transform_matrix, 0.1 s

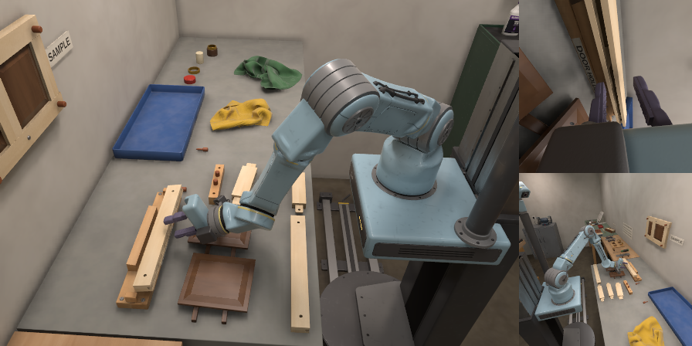R 614 224 56, 91 1 -40, 40 1 91, 36. Base. Camera 408 843 745, 3 -77 -63, -100 -6 2
matrix: -0.009 0.404 0.915 0.614 1.000 0.008 0.007 0.224 -0.004 0.915 -0.404 0.056; gripper: 0.036
base: 0.000 0.000 0.000

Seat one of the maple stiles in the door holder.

matrix: -0.009 0.405 0.914 0.617 1.000 0.008 0.006 0.224 -0.005 0.914 -0.405 0.053
